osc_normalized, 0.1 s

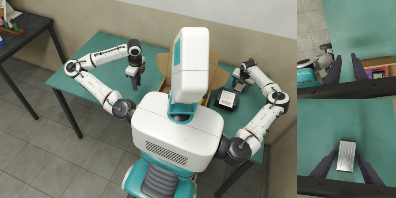R 684 -245 20, 33 -8 -94, -23 -97 0, 71. L 282 301 177, 0 0 -100, 100 1 0, 30. Base. Camera -400 -76 1018, 58 26 -77, 41 -91 1

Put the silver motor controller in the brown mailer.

[0.000, 0.000, 0.000, 0.000, 0.000, 0.000, -0.02, 0.000, 0.000, 0.000, 0.000, 0.000, 0.000, 0.54, 0.000, 0.000, 0.000]
